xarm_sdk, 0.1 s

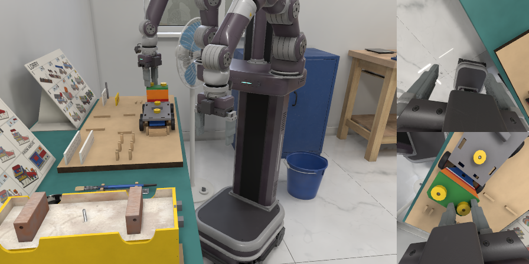R 308 -307 159, 0 0 -100, 100 4 0, 33. L 524 184 124, 0 0 -100, 0 -100 0, 94. Base. Camera 1187 648 483, -72 -57 -40, -62 78 1
right.set_servo_cartesian([307.6, -307.4, 158.6, 179.8, 0.0, 92.5])
right.set_gripper_position(296)
left.set_servo_cartesian([523.6, 184.4, 124.5, -180.0, 0.1, 0.0])
left.set_gripper_position(850)
base.move(0.0, 0.0, 0.0)

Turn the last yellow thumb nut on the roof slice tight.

right.set_servo_cartesian([307.5, -307.2, 158.7, 180.1, 0.2, 120.0])
left.set_servo_cartesian([523.8, 184.4, 124.4, -180.0, 0.1, 0.0])
base.move(-0.1, -0.1, 0.0)
